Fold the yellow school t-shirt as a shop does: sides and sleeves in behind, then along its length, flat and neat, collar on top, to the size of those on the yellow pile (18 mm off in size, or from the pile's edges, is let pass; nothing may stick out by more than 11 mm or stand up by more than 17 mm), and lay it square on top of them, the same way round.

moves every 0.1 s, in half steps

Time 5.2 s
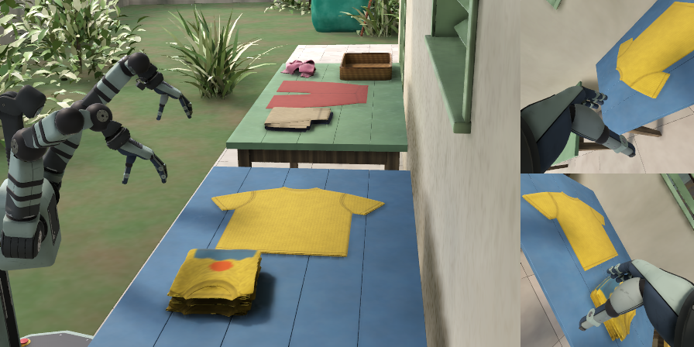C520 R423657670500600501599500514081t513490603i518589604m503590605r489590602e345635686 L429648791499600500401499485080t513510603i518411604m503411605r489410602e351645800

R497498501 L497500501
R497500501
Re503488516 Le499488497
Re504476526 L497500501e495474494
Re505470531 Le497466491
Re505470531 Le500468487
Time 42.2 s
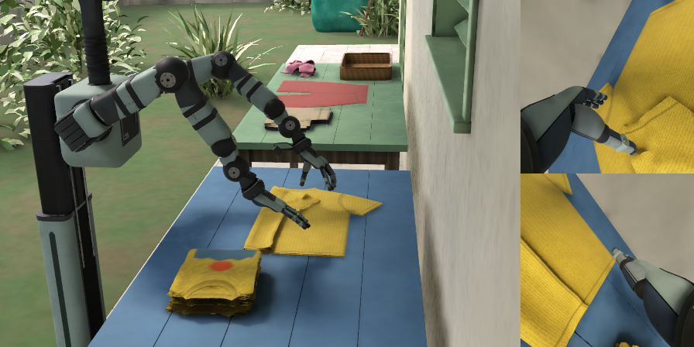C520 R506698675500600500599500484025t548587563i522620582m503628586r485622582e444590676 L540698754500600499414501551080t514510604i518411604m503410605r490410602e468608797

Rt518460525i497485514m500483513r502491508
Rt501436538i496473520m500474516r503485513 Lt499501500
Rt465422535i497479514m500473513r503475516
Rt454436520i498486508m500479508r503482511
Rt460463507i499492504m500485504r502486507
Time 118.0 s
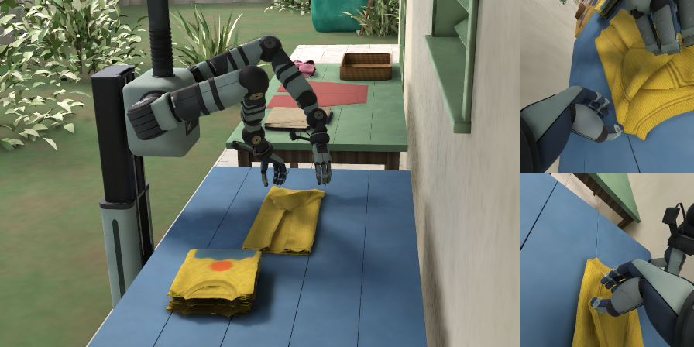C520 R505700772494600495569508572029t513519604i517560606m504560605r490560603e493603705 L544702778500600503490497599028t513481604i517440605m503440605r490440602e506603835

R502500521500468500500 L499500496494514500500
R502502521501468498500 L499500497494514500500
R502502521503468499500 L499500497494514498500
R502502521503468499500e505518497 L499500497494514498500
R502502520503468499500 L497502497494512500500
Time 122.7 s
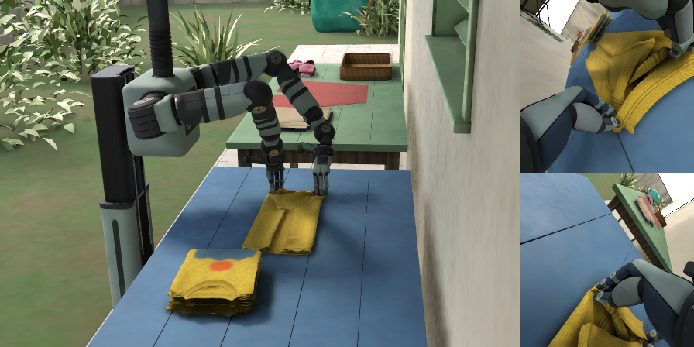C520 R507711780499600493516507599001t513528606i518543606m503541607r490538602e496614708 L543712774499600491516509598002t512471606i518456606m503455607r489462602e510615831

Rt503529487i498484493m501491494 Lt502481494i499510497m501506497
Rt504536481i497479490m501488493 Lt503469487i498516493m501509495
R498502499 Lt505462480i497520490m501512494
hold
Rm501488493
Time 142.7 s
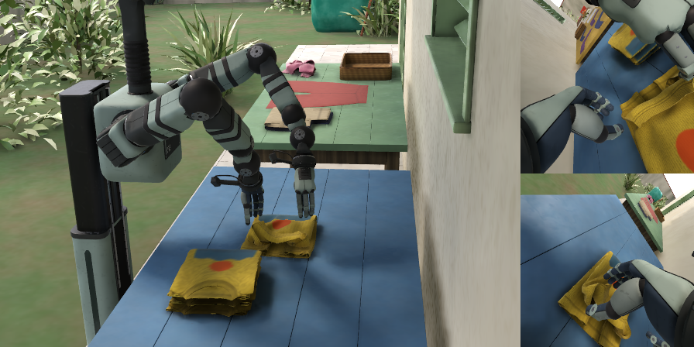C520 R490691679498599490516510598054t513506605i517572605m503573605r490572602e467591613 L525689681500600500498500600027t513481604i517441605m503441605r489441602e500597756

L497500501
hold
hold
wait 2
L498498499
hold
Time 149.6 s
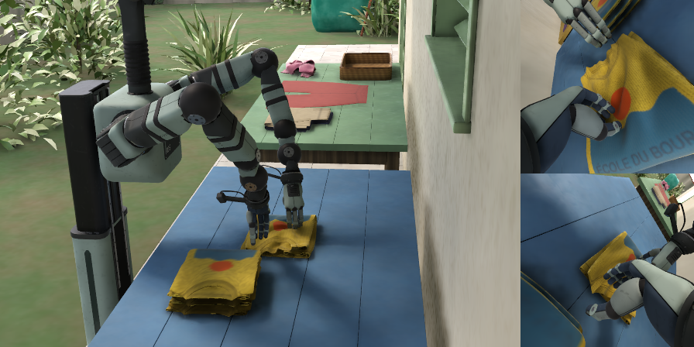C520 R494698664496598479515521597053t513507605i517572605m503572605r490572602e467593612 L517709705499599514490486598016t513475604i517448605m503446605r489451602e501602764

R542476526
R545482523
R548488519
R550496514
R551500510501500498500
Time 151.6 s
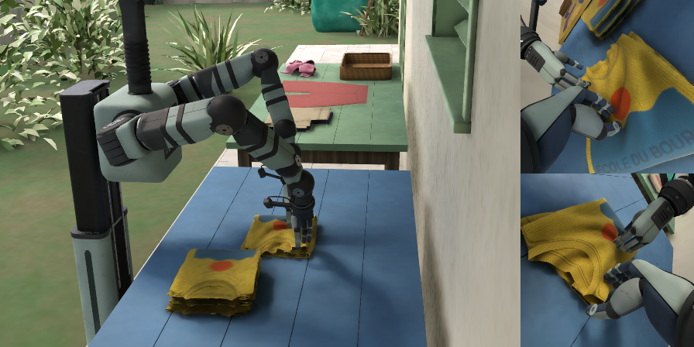C520 R522706669497598480515521597053t513507605i517572605m503572605r490572602e480604626 L517709705499599514490486598016t513475604i517447605m503446605r489451602e501602764

R496500486e497506489
R496502486e499508491
R497502484
R497500484
R495500482
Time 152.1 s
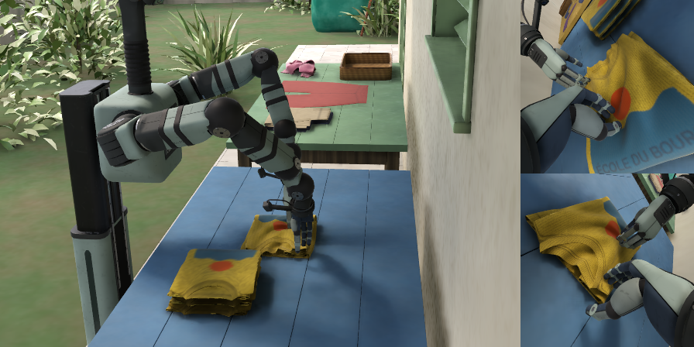C520 R522706664497598480515521597053t513507605i517572605m503572605r490572602e479605623 L517709705499599514490486598016t513475604i517447605m503446605r489451602e501602764

R495500482
R495500482
R495500484
R497500484
R497500484
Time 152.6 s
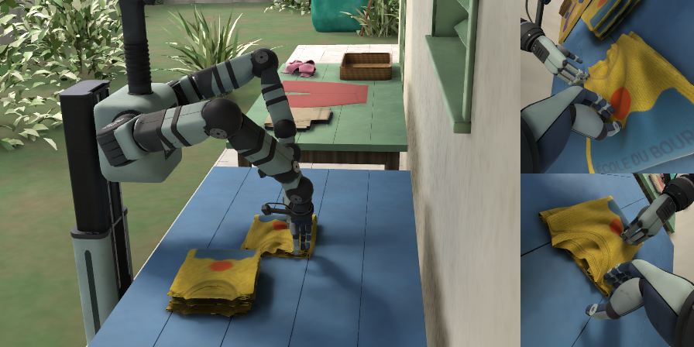C520 R521707660497598480515521597053t513507605i517572605m503572605r490572602e478604620 L517709705499599514490486598016t513475604i517447605m503446605r489451602e501602764

R498500487
R497502491
R497504491
R496504492
R497504495
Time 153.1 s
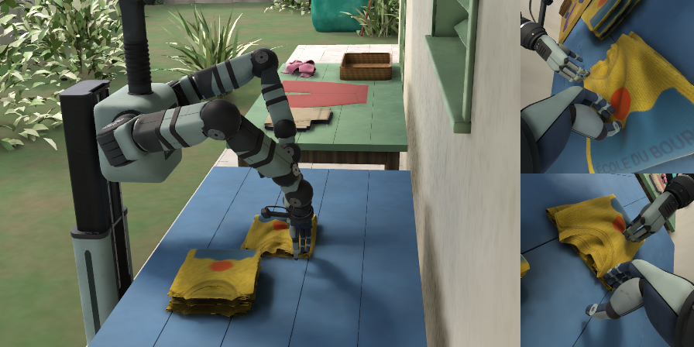C520 R520708657497598480515521597053t513507605i517572605m503572605r490572602e477605619 L517709705499599514490486598016t513475604i517447605m503446605r489451602e501602764

hold
hold
hold
R497488501t500503500i500496500m500496500r500496500 L499492502t500501501i500498501m500499501r500499500
R497476501t500504500i500495500m500495500r500495500 L497484501t500505501i500494501m500495501r500493501
R496466501i500495500m500495500r500495500 L497478501t500508500i500490500m500491500r500489500
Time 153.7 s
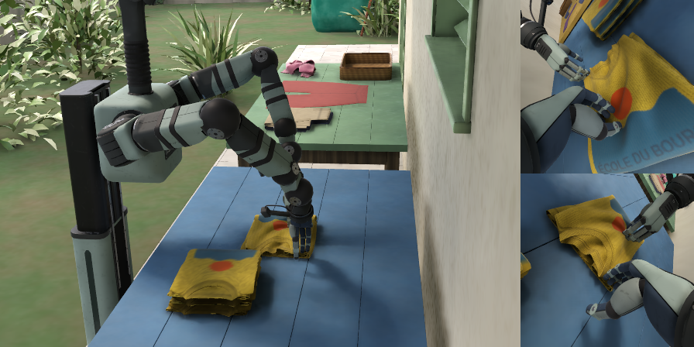C520 R520706656497598480515521597048t513508605i517569605m504569605r490570602e476603618 L517707706499599514490486598018t512477605i517446606m503445605r489450602e501600765

R491464501t500504500i500495500m500495500r500495500 L498474499t500509500i500490500m500491500r500486500
R482464503t500504500 L498470499
R474466504503500499500t500504500 L498468499
R460468508507500498500t500507499i500496499m500498499 L502462494498504499500
R446472512511500499500t499500500i500499500m500499500 L504458487494508500500m500499500
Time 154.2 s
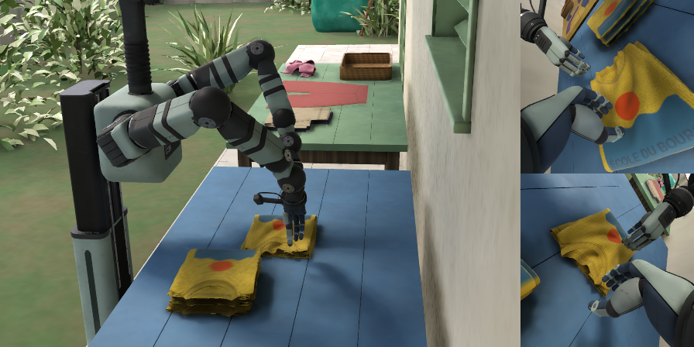C520 R515697658498598482515518597037t513514605i517564605m504564605r490565602e471596615 L518699705499599514491486599036t512485605i517436606m503437605r489436602e498595766

R435478513513500500500t499500500e466490460 L507464477492512500500
R432484516513500500500m500501500e465496458 L511474472492514500500
R438490518511500497500 L512484468494512500500
R443496520511500499500 L511492466494510500500
R449498524509500499500 L509496465494510500500
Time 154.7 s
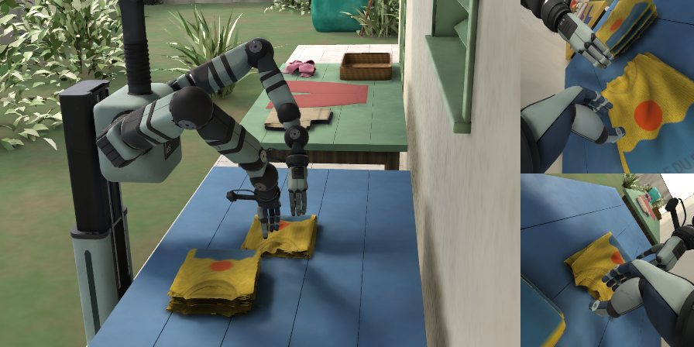C520 R499694662499600492516508598037t512514605i517564605m504564605r490565602e463594605 L521693697500600507501493600037t512486605i517436606m503436605r489436602e498594764

R452498525509500499500 L508498463494508500500
R457500524509500499500 L508498461496508499500
R462500522506500500500 L506498460496508499500
R469500520504498499500 L505496458496506501500
R476498518504500499500 L505498458496504501500
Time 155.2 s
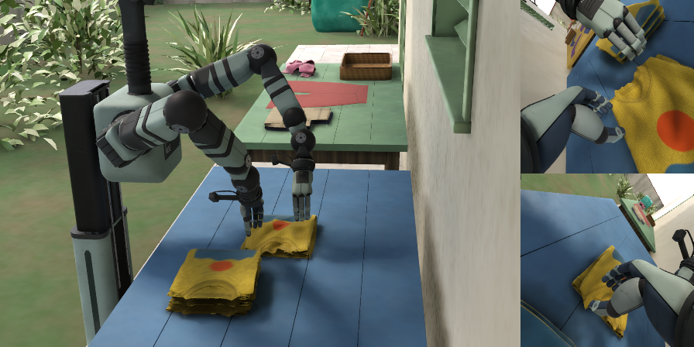C520 R489694668500600499515501599037t512514605i517564605m504564605r490565602e460595602 L523693686500600503509497600037t512486605i517436606m503436605r489436602e500598757

L506498460496504499500
R494498505 L506498462496504499500
L504500466
L504500468498502499500
L502498473
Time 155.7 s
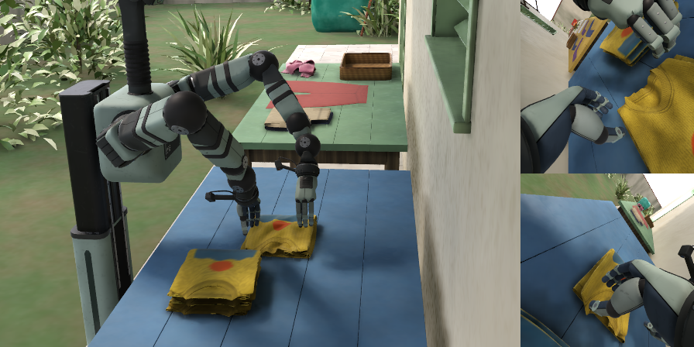C520 R487694669500600500516500599037t512514605i517564605m504564605r490565602e460595602 L525693676500600501511499599037t512486605i517436606m503436605r489436602e501601749

L500498479
L499498489
hold
hold
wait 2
R499502502503500499500 L498502499502502501500
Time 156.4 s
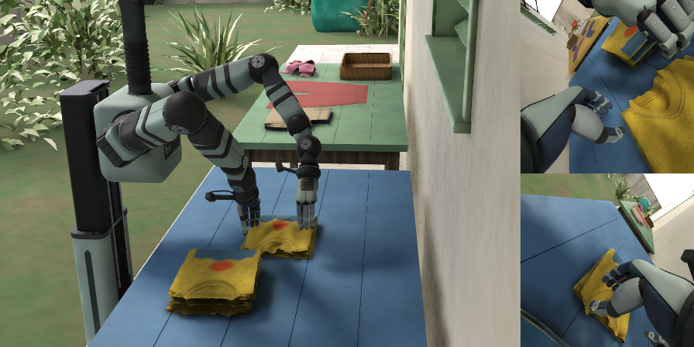C520 R487693669500600500516500599037t512514605i517564605m504564605r490565602e460595602 L525693673500600500512500599037t512486605i517436606m503436605r489436602e501602747

R501506503506500500500 L497506495504502499500
R503510503509500499500 L497510491507502498500
R503512503509500499500 L495510488509502499500
R505514506509500499500 L495512488509502499500
R505516506511500497500 L495516488511502499500
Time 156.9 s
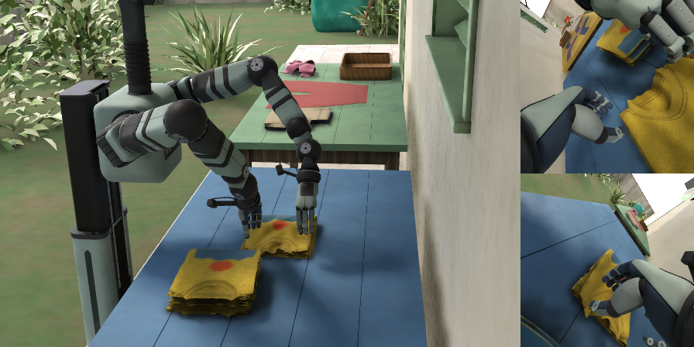C520 R489696670501600507516493599037t512514605i517564605m504564605r490565602e460600600 L525696670501600507514493599037t512486605i517436606m503436605r489436602e500603741

R505518506511500497500 L495520488511502499500
R503518505509500499500 L495520488509502499500
R503520505509500499500 L497520491509502499500
R503522505507500498500 L496522492507502498500
R501522504 L497524495
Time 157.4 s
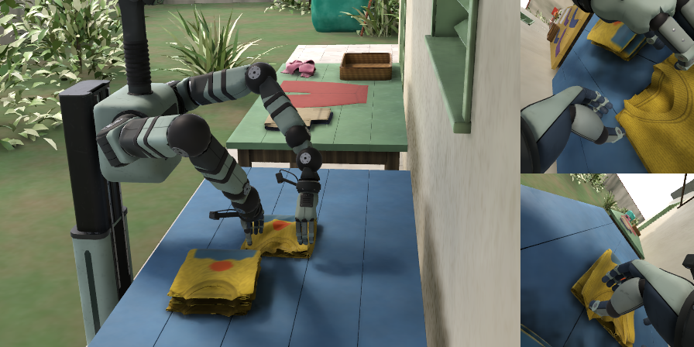C520 R490701671502599515515484598037t512514605i517564605m504564605r490565602e462607598 L525701668502599515515485598037t512486605i517436606m503436605r489436602e499607733

R499520504 L499524497503500499500
R499520504 L497522501
R499520504 L497522501
R499520504 L499520502
R499518502 L499520502
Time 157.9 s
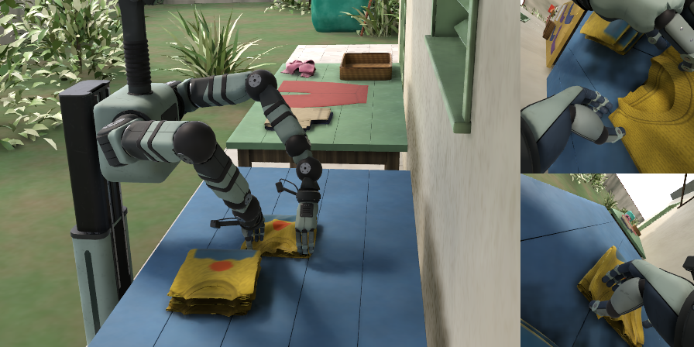C520 R490707672503599516515484597037t512514605i517564605m504564605r490565602e464611599 L525708667502599517515483597037t512486605i517436606m503436605r489436602e499612730

R497516501 L497518503
R497514501 L497516501e504522501
R497510501 L497512501
R499508502 L499508504
L499504504
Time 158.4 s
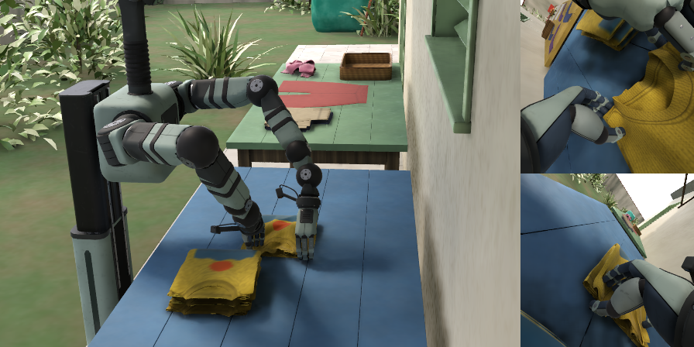C520 R490711672503599516515484597038t512514605i517564605m504565605r490565602e466614600 L524712667503599516515484597037t512486605i517436605m503436605r489436602e500615730

Ri501500500
hold
Rt500501500m500499501
L499504504t501499500
R497504501502500501500t500502500i500498500r500498500 Lt500497500i500502500m500502500r500502500
R499504504t500505500i500495500m500496500r500495500 L500504508504500499500t500494500i500505500m500505500r500505500
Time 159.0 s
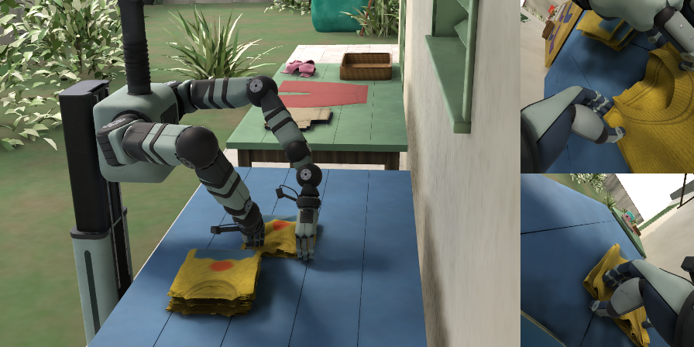C520 R490711672503599517515483597037t512514605i518563605m504564606r490564602e466614600 L525712667503599516515484597036t513485605i518437605m503437605r489437602e500615730

R498506506504500499500m500494500 L499506510506500500500m500505500
R500508506507500498500i500495500r500495500 L499506510507500498500t500495500i500505500m500505500r500505500
R498508506506500500500t500505500i500495500m500494500r500495500 L499506510507500498500t500495500i500505500m500505500r500505500
R498508506506500500500i500495500m500494499r500495500 L499506510509500499500t500495500i500505500m500505500r500505500
R500510506506500500500i500495500m500494499r500495500 L501506511508500500500t500495500i500505500m500505500r500505500
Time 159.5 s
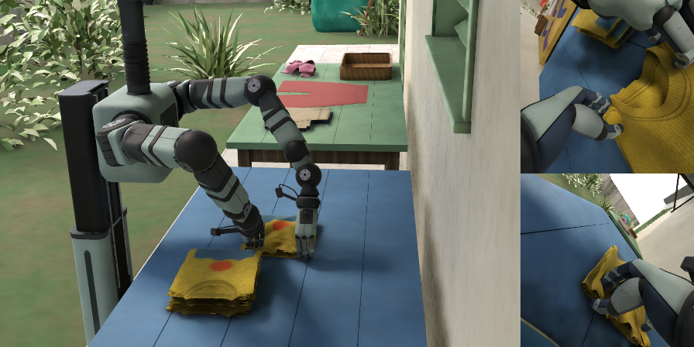C520 R490711673504598522515478596026t512518605i518556606m504556606r490556602e465616599 L525712668504598522515478596023t512479605i517444605m503444605r489444602e499615729

R500510506506500500500t501506500i500494500m500494500r500495500 L501506511508500500500t500494500i500505500m500505500r500505500
R498510506506500500500i500494500m500495500r500495500 L501506511507500498500t500494500i500505500m500505500r500505500
R498510508506500500500t500506500i500494500m500495500r500495500 L499506510507500498500t500494500i500504500m500506500r500505500
R498510508506500500500t500506500i500493500m500494500r500495500 L499506510509500499500t500493499i500504500m500506499r500505500
R498512508507500498500t500506500i500493500m500494500r500495500 L499506510509500499500t500493499i500504500m500506499r500505500
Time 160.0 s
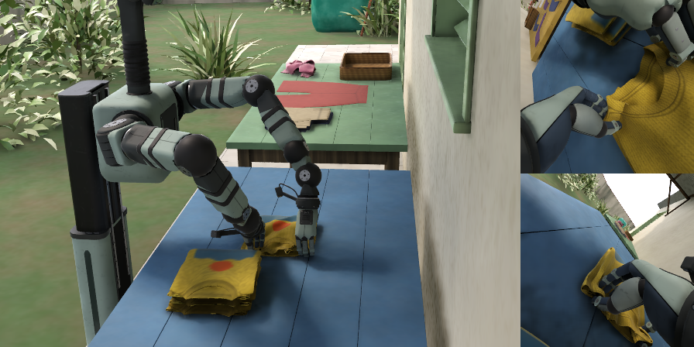C520 R491711674504596526515473595015t512522605i518549606m504550606r490549602e465618598 L525712669505596528515472595011t512474605i517450605m503451606r489452602e498614726

R498512506507500498500t500506499i500492499m500494499r500495500 L501506509507500498500t500492499i500504500m500506499r500505500
R498512506506500500500t500506500i500491499m500493499r500495500 L501506511506500500500t500498499i500505500r500506500
R500512506506500502500t500502500i500492498m500493499r500495500 L501508511506498500500i500505500m500506500r500506500
R499512504t500501500i499493498m500498499r500494500 Li500506500m500506500r500506500
R497514503500500500500t501515496i498491496m500494497r500494500 Li500506499m500506499
